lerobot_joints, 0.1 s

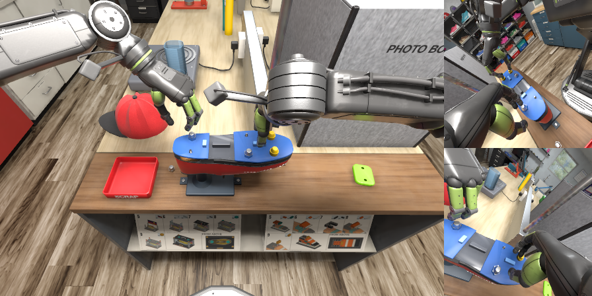R joints 91 34 -81 127 57 -102 94, 435 -86 1040, 4 0 -100, 99 -12 4, 31, tips 15 24 124, 24 70 126, 6 70 125, -10 40 66, -21 39 60. L joints 101 38 -98 85 133 -71 -64, 474 99 1039, -2 -3 -100, 25 97 -4, 30, tips 15 -24 124, 23 -69 125, 6 -70 126, -10 -40 66, -21 -40 59. Torso joints 427. Base. Head 0 50. Camera 101 0 1391, 64 0 -77, 0 -100 0
{"right_j1.pos": 90.8, "right_j2.pos": 34.0, "right_j3.pos": -80.6, "right_j4.pos": 126.7, "right_j5.pos": 56.5, "right_j6.pos": -101.9, "right_j7.pos": 93.6, "right_grip.pos": 32, "right_thumb_x.pos": 15.3, "right_thumb_y.pos": 23.9, "right_thumb_z.pos": 124.4, "right_index_x.pos": 23.8, "right_index_y.pos": 69.7, "right_index_z.pos": 125.7, "right_middle_x.pos": 6.3, "right_middle_y.pos": 69.6, "right_middle_z.pos": 125.1, "right_ring_x.pos": -9.7, "right_ring_y.pos": 40.4, "right_ring_z.pos": 66.4, "right_little_x.pos": -21.0, "right_little_y.pos": 39.3, "right_little_z.pos": 59.7, "left_j1.pos": 101.0, "left_j2.pos": 38.2, "left_j3.pos": -98.1, "left_j4.pos": 85.1, "left_j5.pos": 133.5, "left_j6.pos": -70.5, "left_j7.pos": -64.2, "left_grip.pos": 32, "left_thumb_x.pos": 14.7, "left_thumb_y.pos": -23.9, "left_thumb_z.pos": 124.4, "left_index_x.pos": 23.4, "left_index_y.pos": -69.1, "left_index_z.pos": 125.4, "left_middle_x.pos": 6.5, "left_middle_y.pos": -69.7, "left_middle_z.pos": 125.6, "left_ring_x.pos": -10.0, "left_ring_y.pos": -40.1, "left_ring_z.pos": 65.6, "left_little_x.pos": -21.5, "left_little_y.pos": -39.5, "left_little_z.pos": 59.1, "t1.pos": 426.5, "forward.pos": 0.0, "left.pos": 0.0, "turn_left.pos": 0.0, "pan.pos": 0.0, "tilt.pos": 50.0}

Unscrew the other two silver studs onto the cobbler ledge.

{"right_j1.pos": 94.3, "right_j2.pos": 26.4, "right_j3.pos": -84.7, "right_j4.pos": 126.0, "right_j5.pos": 60.0, "right_j6.pos": -107.6, "right_j7.pos": 106.6, "right_grip.pos": 32, "right_thumb_x.pos": 15.2, "right_thumb_y.pos": 24.0, "right_thumb_z.pos": 124.4, "right_index_x.pos": 23.7, "right_index_y.pos": 69.7, "right_index_z.pos": 125.8, "right_middle_x.pos": 6.3, "right_middle_y.pos": 69.6, "right_middle_z.pos": 125.1, "right_ring_x.pos": -9.7, "right_ring_y.pos": 40.4, "right_ring_z.pos": 66.3, "right_little_x.pos": -20.8, "right_little_y.pos": 39.3, "right_little_z.pos": 59.9, "left_j1.pos": 99.3, "left_j2.pos": 33.6, "left_j3.pos": -96.8, "left_j4.pos": 81.5, "left_j5.pos": 135.1, "left_j6.pos": -75.1, "left_j7.pos": -71.1, "left_grip.pos": 32, "left_thumb_x.pos": 14.8, "left_thumb_y.pos": -24.0, "left_thumb_z.pos": 124.4, "left_index_x.pos": 23.3, "left_index_y.pos": -69.0, "left_index_z.pos": 125.4, "left_middle_x.pos": 6.4, "left_middle_y.pos": -70.5, "left_middle_z.pos": 125.6, "left_ring_x.pos": -10.0, "left_ring_y.pos": -40.4, "left_ring_z.pos": 65.3, "left_little_x.pos": -21.2, "left_little_y.pos": -39.5, "left_little_z.pos": 59.1, "t1.pos": 429.5, "forward.pos": 0.0, "left.pos": 0.0, "turn_left.pos": 0.0, "pan.pos": 0.0, "tilt.pos": 50.0}
